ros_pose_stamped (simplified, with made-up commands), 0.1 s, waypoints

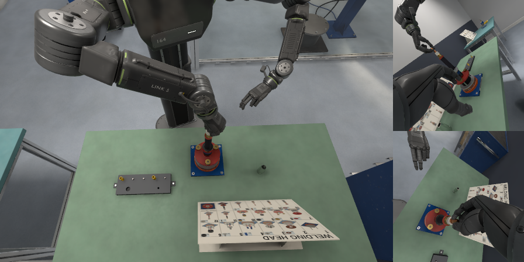R 453 -16 341, -23 -28 -93, 58 73 -36, 0, tips 11 34 103, 21 48 105, 5 43 104, -8 35 48, -18 34 43. L 343 227 201, 10 -37 -93, -24 89 -38, 59, tips 13 -4 104, 20 -75 105, 5 -75 105, -8 -34 56, -18 -33 50. Base. Camera 741 -161 936, -44 15 -89, 37 93 -2
right_pose: {position: {x: 0.4533, y: -0.0156, z: 0.3413}, orientation: {x: -0.326, y: -0.928, z: 0.171, w: 0.062}}
right_gripper: {position: 0.0000}
right_thumb: {thumb_x: 0.0108, thumb_y: 0.0339, thumb_z: 0.1034}
right_index: {index_x: 0.0211, index_y: 0.0479, index_z: 0.1052}
right_middle: {middle_x: 0.0045, middle_y: 0.0427, middle_z: 0.1036}
right_ring: {ring_x: -0.0084, ring_y: 0.0348, ring_z: 0.0477}
right_little: {little_x: -0.0178, little_y: 0.0339, little_z: 0.0432}
left_pose: {position: {x: 0.3430, y: 0.2266, z: 0.2010}, orientation: {x: -0.126, y: 0.973, z: -0.192, w: 0.025}}
left_gripper: {position: 0.0585}
left_thumb: {thumb_x: 0.0127, thumb_y: -0.0037, thumb_z: 0.1045}
left_index: {index_x: 0.0198, index_y: -0.0750, index_z: 0.1055}
left_middle: {middle_x: 0.0053, middle_y: -0.0745, middle_z: 0.1051}
left_ring: {ring_x: -0.0080, ring_y: -0.0337, ring_z: 0.0555}
left_little: {little_x: -0.0182, little_y: -0.0327, little_z: 0.0504}
base: {forward: 0.0000, left: 0.0000, turn_left: 0.000}

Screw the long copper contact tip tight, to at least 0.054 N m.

right_pose: {position: {x: 0.4529, y: -0.0138, z: 0.3417}, orientation: {x: -0.624, y: -0.761, z: 0.138, w: 0.114}}
right_thumb: {thumb_x: 0.0148, thumb_y: 0.0458, thumb_z: 0.0990}
right_index: {index_x: 0.0187, index_y: 0.0404, index_z: 0.1024}
right_middle: {middle_x: 0.0044, middle_y: 0.0399, middle_z: 0.1023}
right_ring: {ring_x: -0.0078, ring_y: 0.0344, ring_z: 0.0482}
right_little: {little_x: -0.0176, little_y: 0.0339, little_z: 0.0431}
left_pose: {position: {x: 0.3425, y: 0.2269, z: 0.2011}, orientation: {x: -0.128, y: 0.973, z: -0.189, w: 0.019}}
left_gripper: {position: 0.0590}
left_thumb: {thumb_x: 0.0141, thumb_y: -0.0024, thumb_z: 0.1048}
left_index: {index_x: 0.0198, index_y: -0.0749, index_z: 0.1055}
left_middle: {middle_x: 0.0047, middle_y: -0.0742, middle_z: 0.1047}
left_little: {little_x: -0.0181, little_y: -0.0327, little_z: 0.0505}
base: {forward: -0.0010, left: -0.0004, turn_left: 0.000}
